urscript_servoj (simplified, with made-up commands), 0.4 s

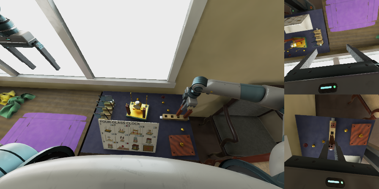R joints 70 54 -95 117 -111 77 -20, 493 -283 989, 0 0 -100, -100 8 0, 22. L joints 131 75 -120 99 101 -98 22, 509 553 1308, 0 0 -100, 0 100 0, 128. Torso joints 920. Base. Camera 127 5 1636, 58 4 -81, 7 -100 0
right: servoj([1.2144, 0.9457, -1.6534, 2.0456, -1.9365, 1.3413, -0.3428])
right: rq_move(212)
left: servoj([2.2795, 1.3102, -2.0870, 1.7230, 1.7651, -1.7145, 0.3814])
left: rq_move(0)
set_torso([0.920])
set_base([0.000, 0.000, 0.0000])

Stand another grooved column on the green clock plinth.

right: servoj([1.2730, 0.7700, -1.5613, 2.0602, -1.8559, 1.4972, 0.1310])
right: rq_move(255)
left: servoj([2.2801, 1.3112, -2.0868, 1.7242, 1.7650, -1.7150, 0.3817])
